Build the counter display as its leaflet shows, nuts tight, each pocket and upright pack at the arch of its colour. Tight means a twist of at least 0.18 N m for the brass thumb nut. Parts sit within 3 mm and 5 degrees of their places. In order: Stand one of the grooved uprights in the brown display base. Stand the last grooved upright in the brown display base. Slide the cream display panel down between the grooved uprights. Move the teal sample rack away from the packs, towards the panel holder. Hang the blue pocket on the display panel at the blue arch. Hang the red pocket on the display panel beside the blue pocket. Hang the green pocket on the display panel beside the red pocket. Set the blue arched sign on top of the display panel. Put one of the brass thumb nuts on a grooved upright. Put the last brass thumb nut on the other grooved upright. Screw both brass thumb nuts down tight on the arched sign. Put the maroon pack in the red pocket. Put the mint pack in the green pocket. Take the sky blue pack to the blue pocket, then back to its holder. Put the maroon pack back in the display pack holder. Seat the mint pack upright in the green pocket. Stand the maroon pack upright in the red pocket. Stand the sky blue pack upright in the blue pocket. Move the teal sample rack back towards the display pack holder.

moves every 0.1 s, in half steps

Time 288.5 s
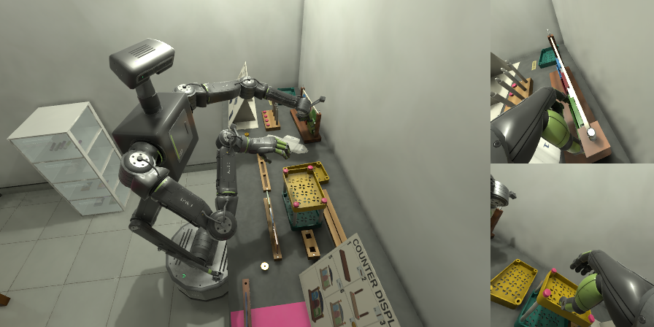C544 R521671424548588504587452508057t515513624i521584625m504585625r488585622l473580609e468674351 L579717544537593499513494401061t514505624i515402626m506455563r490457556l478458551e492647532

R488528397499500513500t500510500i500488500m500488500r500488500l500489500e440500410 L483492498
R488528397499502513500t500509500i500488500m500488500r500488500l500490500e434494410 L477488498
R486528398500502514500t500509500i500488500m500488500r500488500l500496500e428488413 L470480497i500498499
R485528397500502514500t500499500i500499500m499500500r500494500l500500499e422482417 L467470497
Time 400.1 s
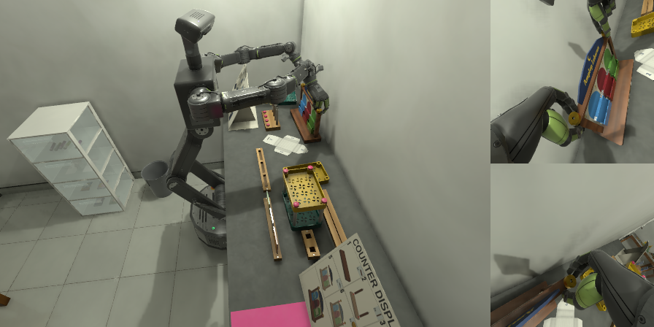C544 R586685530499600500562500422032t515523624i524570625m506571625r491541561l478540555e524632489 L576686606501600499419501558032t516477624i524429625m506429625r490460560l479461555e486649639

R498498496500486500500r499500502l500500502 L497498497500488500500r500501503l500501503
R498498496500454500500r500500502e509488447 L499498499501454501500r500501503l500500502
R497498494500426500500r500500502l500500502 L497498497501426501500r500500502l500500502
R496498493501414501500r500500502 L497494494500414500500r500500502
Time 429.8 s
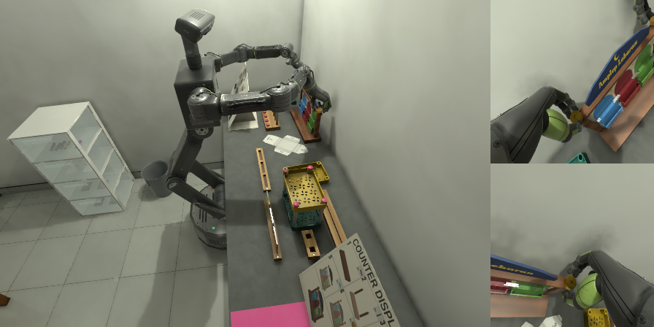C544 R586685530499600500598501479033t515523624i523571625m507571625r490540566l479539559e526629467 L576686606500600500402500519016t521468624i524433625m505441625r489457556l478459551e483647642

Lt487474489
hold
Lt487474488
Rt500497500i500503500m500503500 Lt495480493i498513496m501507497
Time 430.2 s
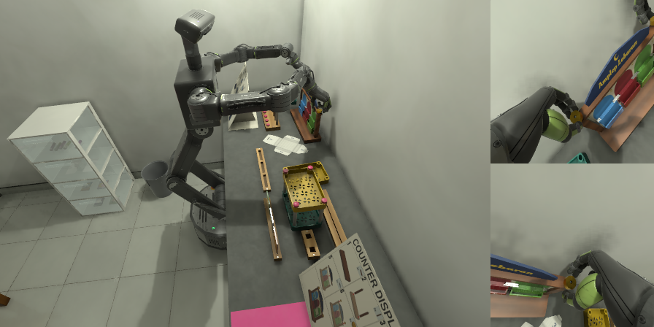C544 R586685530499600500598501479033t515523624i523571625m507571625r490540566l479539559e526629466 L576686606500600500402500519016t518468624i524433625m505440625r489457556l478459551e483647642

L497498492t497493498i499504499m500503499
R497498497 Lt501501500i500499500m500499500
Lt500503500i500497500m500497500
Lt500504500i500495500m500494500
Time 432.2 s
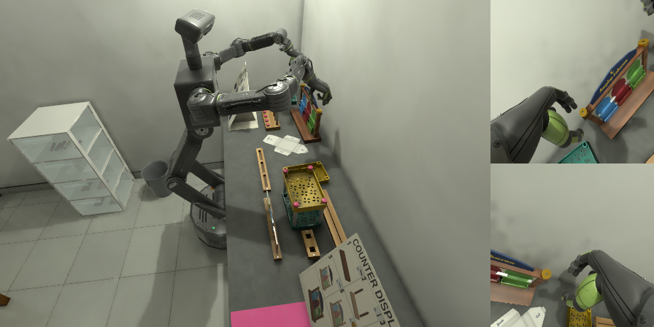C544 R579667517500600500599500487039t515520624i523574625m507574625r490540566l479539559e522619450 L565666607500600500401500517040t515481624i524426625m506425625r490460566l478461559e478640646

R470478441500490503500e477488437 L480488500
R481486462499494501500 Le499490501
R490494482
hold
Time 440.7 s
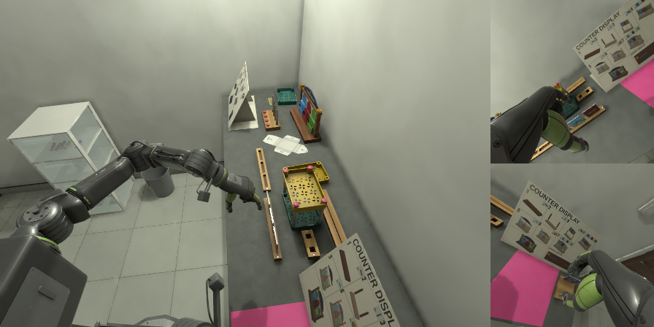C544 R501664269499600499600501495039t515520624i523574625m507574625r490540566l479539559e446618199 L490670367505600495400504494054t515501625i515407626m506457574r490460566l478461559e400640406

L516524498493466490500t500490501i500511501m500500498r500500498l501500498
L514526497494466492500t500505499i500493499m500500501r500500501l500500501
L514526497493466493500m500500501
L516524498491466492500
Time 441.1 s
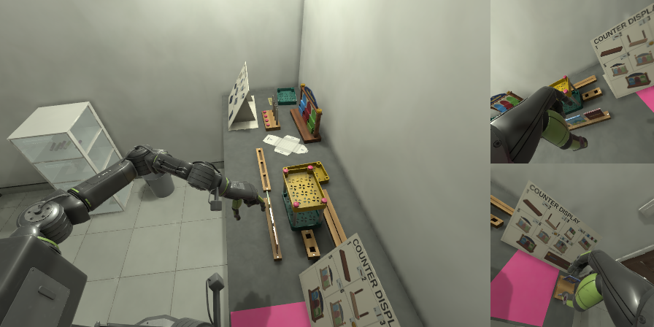C544 R501664269499600499600501495039t515520624i523574625m507574625r490540566l479539559e446618199 L494676367512599491406509468052t515499625i515408626m506457573r490460565l479461559e401644404

L516524498491464492500
L514524497491464492500
L514524497491466492500
L516526498493466493500e524512481
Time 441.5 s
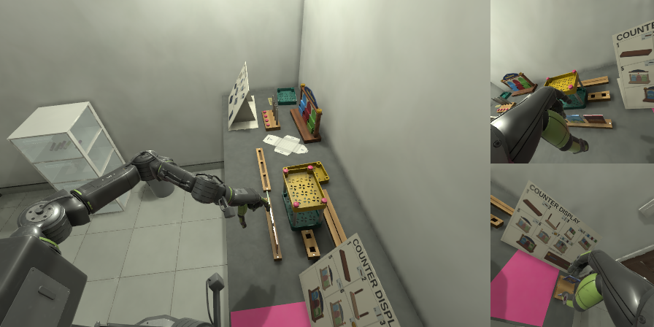C544 R501664269499600499600501495039t515520624i523574625m507574625r490540566l479539559e446618199 L498682367521597489418511444056t515502625i515405625m506456574r490460566l479461560e405648401

L516524498493466493500
L514522497493466490500
L514526497491464492500
L514526497493464493500
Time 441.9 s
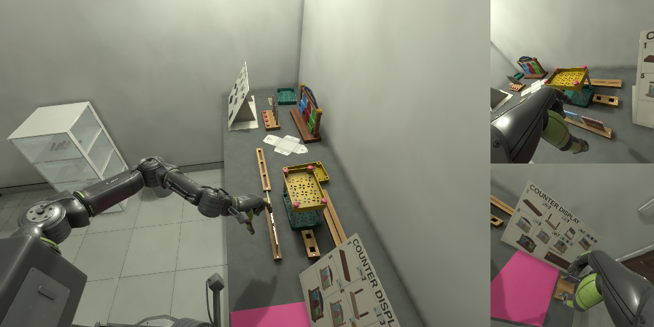C544 R501664269499600499600501495039t515520624i523574625m507574625r490540566l479539559e446618199 L502688366529595490436512424056t515502625i515405625m506456574r490460566l479461560e410652397

L514524497493466493500
L514524497491466492500
L516524498491466492500
L514524497493466493500
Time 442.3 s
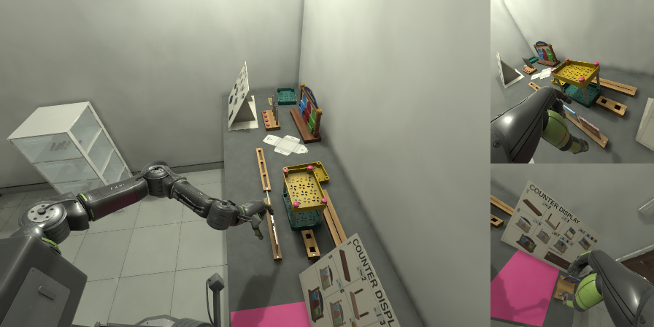C544 R501664269499600499600501495039t515520624i523574625m507574625r490540566l479539559e446618199 L506694366537593493459509409056t515502625i515405625m506456574r490460566l479461560e415657390

L514524497494466492500
L514526497493466490500
L514526497491466492500e527512460
L515524495493466493500
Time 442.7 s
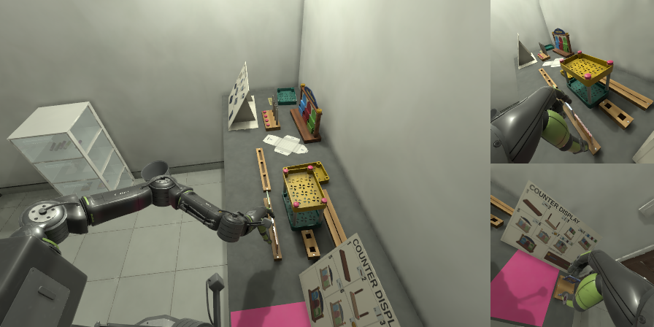C544 R501664269499600499600501495039t515520624i523574625m507574625r490540566l479539559e446617199 L510700366544590498484505401056t515502625i515405625m506456574r490460566l479461560e420661382

L514520497493468493500
L513520498493470493500
L510514498494478494500
L504510498497486497500
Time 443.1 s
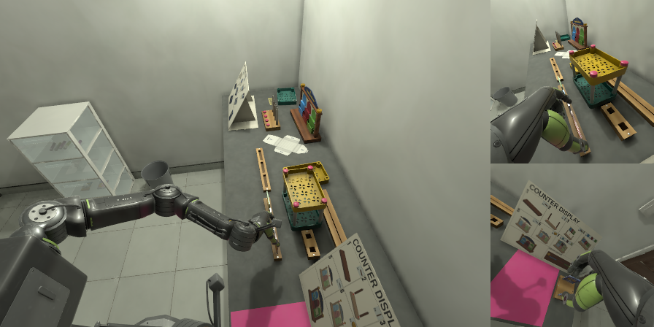C544 R501664269499600499600501495039t515520624i523574625m507574625r490540566l479539559e446617199 L514704366548588503506500400056t515502625i515405625m506456574r490460566l479461560e425663374

L500502500499492499500
hold
hold
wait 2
L499498501
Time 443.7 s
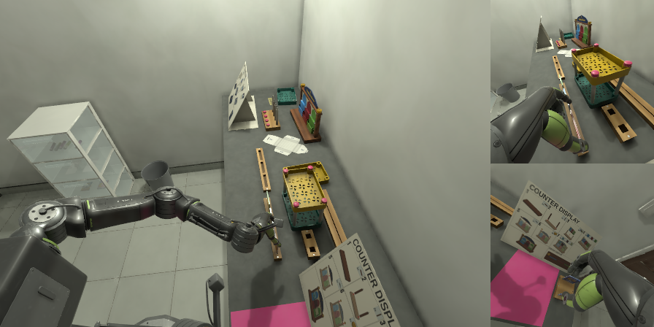C544 R501664269499600499600501495039t515520624i523574625m507574625r490540566l479539559e446617199 L514705366548588504510500400056t515502625i515405625m506456574r490460566l479461560e425664373

hold
hold
hold
L496510502
L494522503501500499500
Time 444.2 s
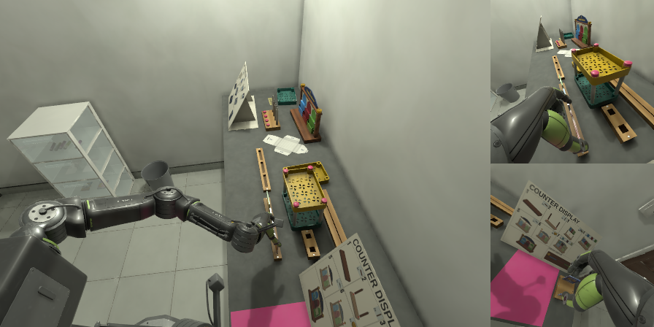C544 R501664269499600499600501495039t515520624i523574625m507574625r490540566l479539559e446617199 L514706366548588504509500400056t515502625i515405625m506456574r490460566l479461560e425664373

L494526503
L494524503
L494520500
L497516500
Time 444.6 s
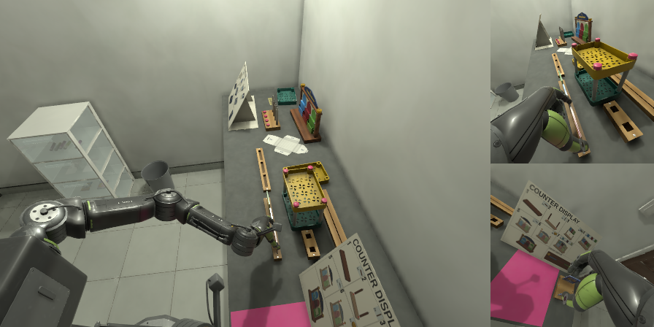C544 R501664269499600499600501495039t515520624i523574625m507574625r490540566l479539559e446617199 L513712367548587505509500400056t515502625i515405625m506456574r490460566l479461560e424667372

L499512499
L499508499
hold
hold
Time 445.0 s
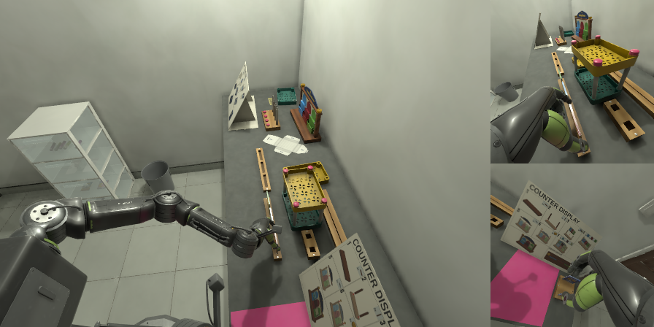C544 R501664269499600499600501495039t515520624i523574625m507574625r490540566l479539559e446617199 L514714367549587505509500400056t515502625i515405625m506456574r490460566l479461560e424668372

hold
L497498500t500489500i500513500
L496498502
Lt500489500
Lt500499500i500501500
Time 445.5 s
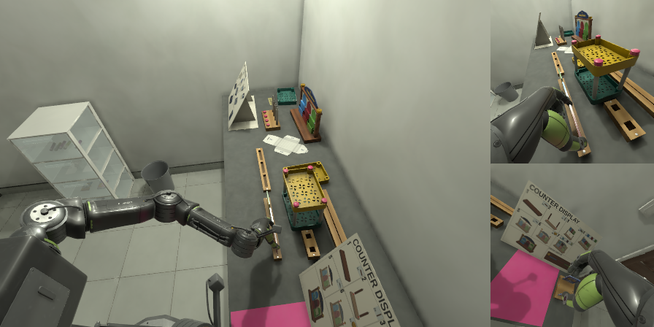C544 R501664269499600499600501495039t515520624i523574625m507574625r490540566l479539559e446617199 L513714367549587505509500400047t515496624i515412625m506456574r490460566l479461560e424668372

L497498500t500495500i500506500m500500498r500500498l500500498
Lt500494500i500507500m500500497r500500497
Lt500492500i500509500m500500497l501500497
Lt500491500m500500497r500500497
Lm500500497r500500497l501499498
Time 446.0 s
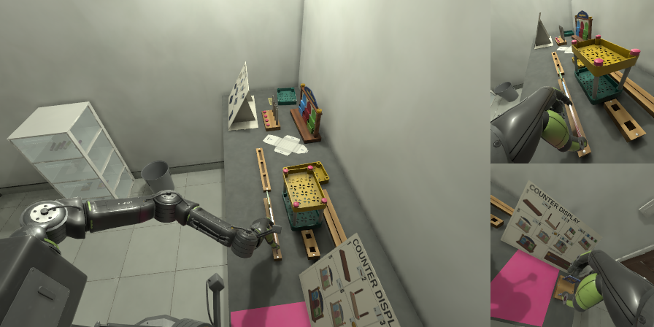C544 R501664269499600499600501495039t515520624i523574625m507574625r490540566l479539559e446617199 L513714367549587505509500400046t515496624i515412625m506456571r490460563l479461557e424668372

L497492500i501509500m500500497l500500498
L497488500501500501500m500500497r500500497l500500498
L499480499m500500497l500500498
L499472499e507482504
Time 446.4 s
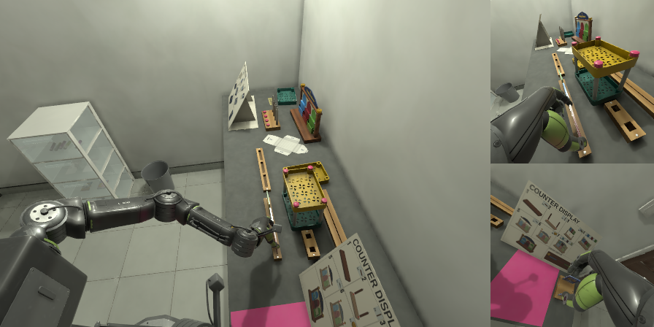C544 R501664269499600499600501495039t515520624i523574625m507574625r490540566l479539559e446617199 L513713367548588505509501400046t515496624i515412625m506456567r490460560l479460554e424667372

L497462500m500499498r500499498l500499498
L496456502
L499446499
L499434499499500499500m500500499r500498499l500499499
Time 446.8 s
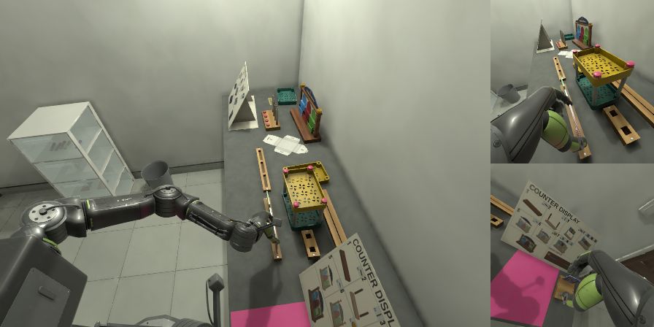C544 R501664269499600499600501495039t515520624i523574625m507574625r490540566l479539559e446618199 L513703367548588505510501400047t515496624i515413625m506455565r490459558l478459553e425663374

L497422500500500497500
L494414506501500496500
L486410517500498494500e496464524
L478412529500498494500e491462533
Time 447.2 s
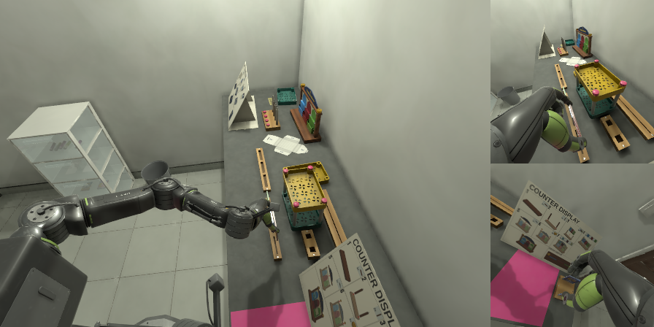C544 R501664269499600499600501495039t515520624i523574625m507574625r490540566l479539559e446617199 L512686369551586505510500401047t515496624i515413625m506455564r490458557l478458552e425656378

L473412537503498494500e485466536
L470414540503498494500e483468536
L470418546500498494500e480468536
L472426550500500494500e477470536
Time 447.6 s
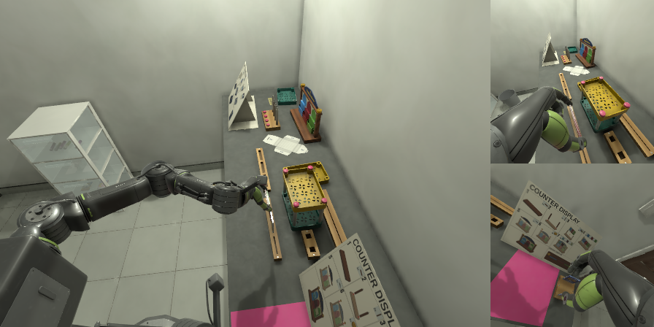C544 R501664269499600499600501495039t515520624i523574625m507574625r490540566l479539559e446617199 L507667378554584507511501401047t515496624i515413625m506455564r490458557l478458552e421649386

L477434561501500496500
L481446573501498496500
L484454578
L485464574
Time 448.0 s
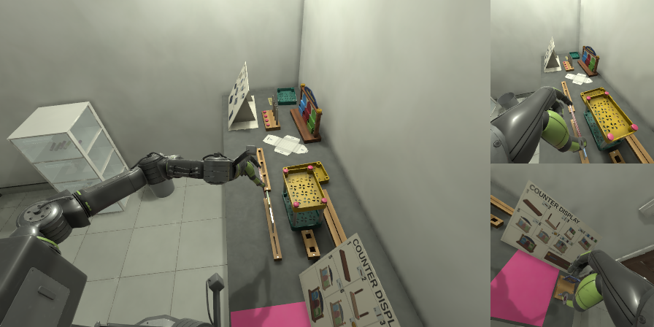C544 R501664269499600499600501495039t515520624i523574625m507574625r490540566l479539559e446617199 L503655393557582508512501401047t515496624i515413625m506455564r490458557l478458552e414644394

L490472554
L492482534501500499500
L495490514
hold
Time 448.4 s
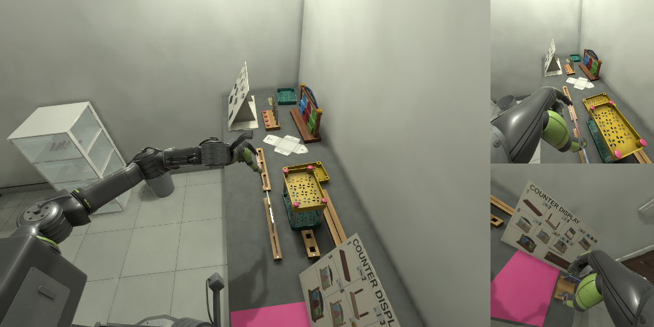C544 R501664269499600499600501495039t515520624i523574625m507574625r490540566l479539559e446617199 L501651403557582508512501401047t515496624i515413625m506455564r490458557l478458552e411642397

L498496496
hold
hold
hold
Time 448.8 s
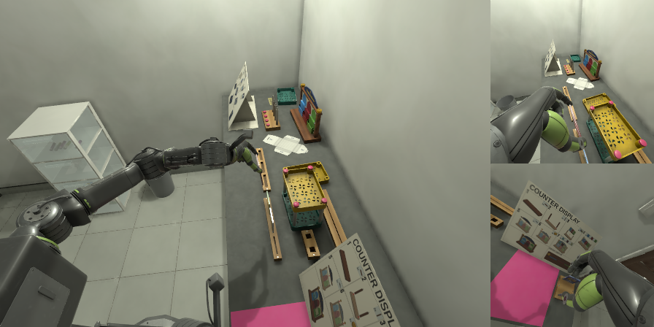C544 R501664269499600499600501495039t515520624i523574625m507574625r490540566l479539559e446617199 L501651402557582508512501401047t515496624i515413625m506455564r490458557l478458552e411642397

L497498497
L497498494
hold
hold
